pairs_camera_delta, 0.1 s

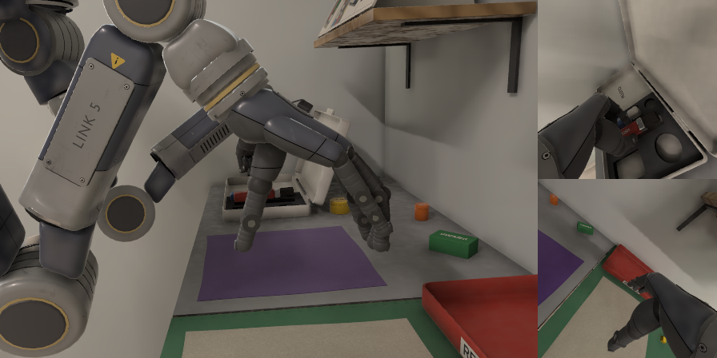R 36 52 408, 5 98 22, 100 -6 5, 96, tips 15 -12 123, 21 106 124, 4 106 125, -13 107 122, -28 104 102. L -7 20 961, 9 97 22, 6 21 -98, 9, tips 15 -29 124, 15 -61 125, 7 -45 63, -10 -43 56, -22 -42 51. Base. Camera 274, -5 -97 -22

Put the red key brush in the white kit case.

R: position x=+0 y=+0 z=+0 rotation rx=+0.0 ry=+0.0 rz=-0.1 | L: position x=+0 y=+0 z=+0 rotation rx=+0.1 ry=-0.3 rz=-0.4 grip=-9 thumb thumb_x=+1 thumb_y=-15 thumb_z=-4 index index_x=+2 index_y=+14 index_z=-5 middle middle_x=+0 middle_y=+1 middle_z=+1 ring ring_x=+0 ring_y=+1 ring_z=+0 little little_x=+1 little_y=+0 little_z=+0 | base forward=+0 left=+0 turn_left=+0.0
